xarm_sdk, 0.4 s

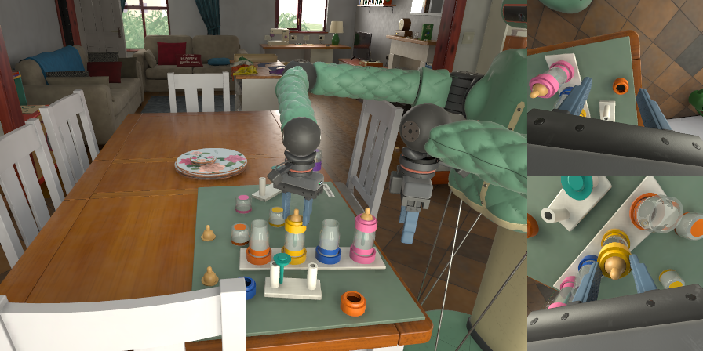R 722 78 919, 1 0 -100, 74 -67 1, 43. L 546 269 988, 0 0 -100, 44 90 0, 69. Base. Camera 958 870 1393, -17 -90 -40, -98 19 1
right.set_servo_cartesian([721.6, 77.7, 919.0, 179.6, -0.4, 47.9])
right.set_gripper_position(336)
left.set_servo_cartesian([546.1, 269.5, 987.6, -180.0, 0.3, 153.7])
left.set_gripper_position(530)
base.move(0.0, 0.0, 0.0)

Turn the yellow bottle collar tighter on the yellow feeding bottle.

right.set_servo_cartesian([722.3, 77.3, 894.2, 179.9, 0.0, -1.9])
right.set_gripper_position(267)
left.set_servo_cartesian([548.4, 269.7, 985.9, -179.9, 0.1, 153.8])
base.move(0.0, -0.1, 0.0)
